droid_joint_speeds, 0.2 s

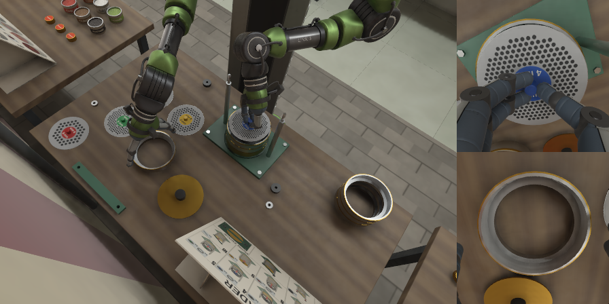R joints -11 -9 93 -25 -51 -139, 457 -187 59, 0 0 -100, -94 35 0, 126, tips 0 -85 140, 12 84 141, -12 84 141. L joints -50 -20 113 -40 -92 -92, 295 77 126, 0 1 -100, 77 64 0, 4, tips 0 12 146, 12 -8 147, -12 -9 147. Torso joints 751. Base. Camera 788 147 851, -45 -12 -89, -35 93 6

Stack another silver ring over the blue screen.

[-0.01, 0.05, -0.22, -0.07, 0.15, 0.11, 0.00, 0.000, 0.000, 0.000, 0.000, 0.000, 0.000, 0.000, 0.000, 0.000, 0.12, -0.02, -0.07, 0.13, 0.19, 0.01, 1.00, 0.000, 0.000, 0.000, 0.000, 0.000, 0.000, 0.000, 0.000, 0.000, 0.000, 0.000, 0.000, 0.00]
